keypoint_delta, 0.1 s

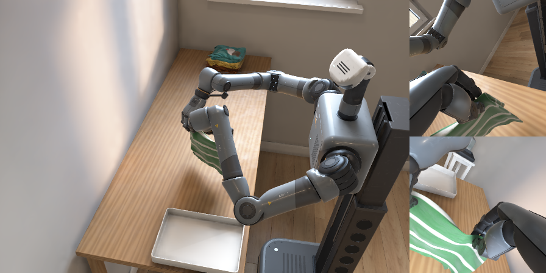R -36 998 1179, -2 100 -3, -69 -3 -72, 0, tips 16 44 121, 24 57 124, 6 58 124, -13 53 121. L 83 999 1069, 2 100 2, -70 2 -71, 0, tips 17 -41 122, 24 -58 125, 6 -57 124, -13 -52 121. Base. Camera 1208, 1 66 75, 100 -1 0

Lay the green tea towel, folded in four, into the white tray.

R499500497499500501499500501t506527485i498482492m500492497r500500500 L499500497500500500500500500t504471485i498520492m500509496r500500500 B500500539
